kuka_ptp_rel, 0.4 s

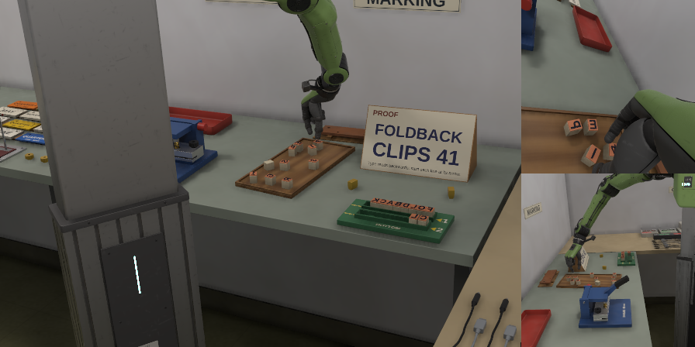R joints -56 69 63 26 73, 172 -622 76, -5 2 -100, 100 -6 -5, 17, tips 15 25 125, 15 70 126, 7 43 74, -10 40 66. Torso joints 854. Base. Camera -1493 324 813, 83 -39 -41, -45 -89 -6

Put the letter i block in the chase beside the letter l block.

PTP_REL {A1 3.49, A2 -4.15, A3 -0.48, A4 -1.78, A5 -3.09}
GRIP(16.5)
SET_torso({t1 2.1})
SET_base({forward 0.0, left 0.0, turn_left -0.04})
